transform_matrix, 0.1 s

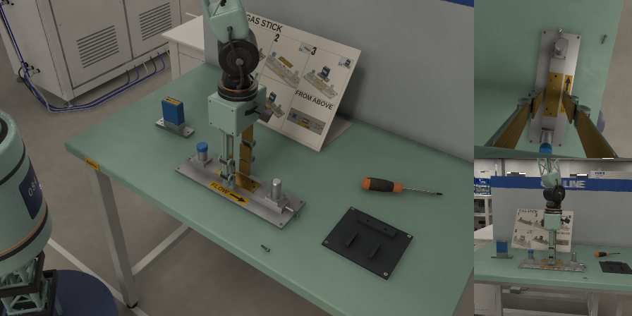R 659 -77 933, 0 0 -100, -74 -67 0, 54. Camera 499 -928 1692, 14 76 -63, 98 -18 0
matrix: 0.671 -0.741 0.000 0.659 -0.741 -0.671 -0.001 -0.077 0.000 0.001 -1.000 0.933; gripper: 0.054

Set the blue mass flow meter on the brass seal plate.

matrix: 0.671 -0.742 -0.001 0.660 -0.742 -0.671 -0.002 -0.076 0.001 0.002 -1.000 0.943
